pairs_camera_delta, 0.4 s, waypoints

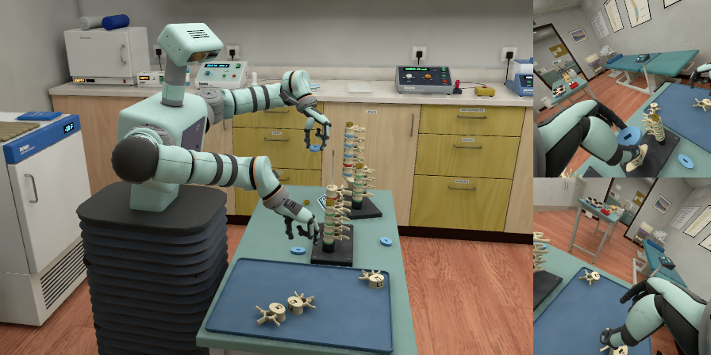R 88 147 1190, 11 84 53, 89 16 -44, 33, tips 13 8 105, 13 71 105, 6 37 62. L 142 -92 1427, -16 99 2, -90 -15 42, 17, tips 13 -18 104, 13 -59 106, 5 -38 53. Base. Camera 724, -1 -93 -36

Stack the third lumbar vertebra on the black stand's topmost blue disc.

R: position x=-46 y=+67 z=-50 rotation rx=-2.3 ry=+24.5 rz=+11.9 grip=-1 thumb thumb_x=+0 thumb_y=+0 thumb_z=+0 index index_x=+0 index_y=+0 index_z=+0 middle middle_x=+0 middle_y=+0 middle_z=+0 | L: position x=+47 y=-8 z=-17 rotation rx=+0.3 ry=-14.6 rz=-6.2 grip=-16 thumb thumb_x=+1 thumb_y=-12 thumb_z=-3 index index_x=+1 index_y=+11 index_z=-3 middle middle_x=+0 middle_y=+0 middle_z=+0 | base forward=+0 left=+0 turn_left=+0.0
